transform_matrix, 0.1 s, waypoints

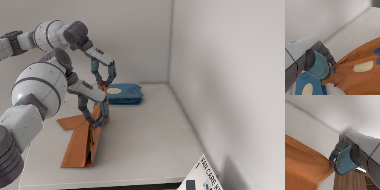R 710 -81 177, 1 0 -100, 99 -14 1, 0, tips 22 53 150, 29 71 154, 6 67 152. L 762 309 175, 1 0 -100, -99 14 -1, 0, tips 23 -53 151, 28 -74 154, 6 -70 153. Base. Camera 701 -1262 775, 14 91 -39, 99 -14 3
right matrix: 0.141 0.990 0.008 0.710 0.990 -0.141 -0.001 -0.081 0.000 0.008 -1.000 0.177; gripper: 0.000; thumb: 0.022 0.053 0.150; index: 0.029 0.071 0.154; middle: 0.006 0.067 0.152
left matrix: -0.137 -0.991 0.008 0.762 -0.991 0.137 0.003 0.309 -0.004 -0.008 -1.000 0.175; gripper: 0.000; thumb: 0.023 -0.053 0.151; index: 0.028 -0.074 0.154; middle: 0.006 -0.070 0.153
base: 0.000 0.000 0.000

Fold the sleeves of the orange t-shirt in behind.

right matrix: 0.142 0.990 0.027 0.697 0.990 -0.142 -0.005 -0.078 -0.001 0.027 -1.000 0.187; thumb: 0.025 0.075 0.140; index: 0.029 0.054 0.146; middle: 0.006 0.063 0.150
left matrix: -0.139 -0.990 0.019 0.748 -0.990 0.139 0.003 0.311 -0.005 -0.019 -1.000 0.185; thumb: 0.025 -0.076 0.140; index: 0.029 -0.054 0.147; middle: 0.006 -0.064 0.150
